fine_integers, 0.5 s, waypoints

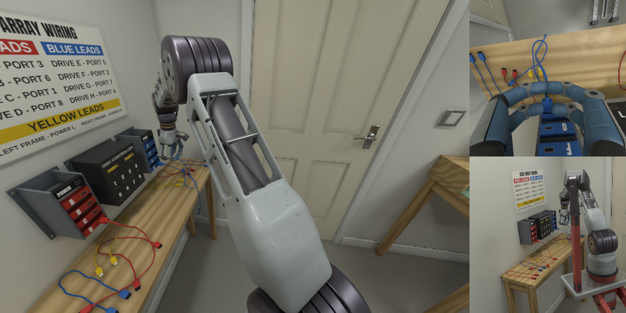R 956 -75 1015, 7 4 -100, -56 83 -1, 0, tips 19 -7 132, 18 5 132, -18 13 130, -18 -15 131. Base. Camera 276 132 1414, 65 -56 -51, -65 -76 0
95587,-7499,101517,-8917,29351,232,0,1876,-692,13195,1842,458,13171,-1842,1253,13022,-1842,-1479,13133,0,0,0

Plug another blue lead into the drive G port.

99065,-5541,100330,-10440,28746,247,0,1840,866,11913,1842,-1954,11215,-1842,-930,11514,-1842,979,11447,-2,-5,-3
